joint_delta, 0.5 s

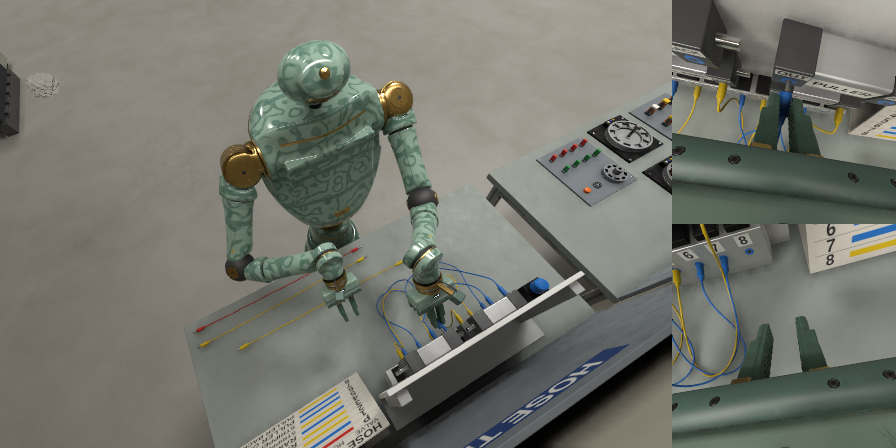R joints 30 30 -50 121 46 -111 91, 454 -140 168, 61 0 -79, 1 -100 1, 26. L joints 54 -3 -35 80 48 -119 76, 604 40 283, 57 0 -82, 0 -100 0, 12. Torso joints 470. Base. Camera 673 -235 1132, -47 18 -86, 46 88 -6

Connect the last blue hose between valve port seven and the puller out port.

R503500500494501505496500 L538498492422486568461488 B500500500
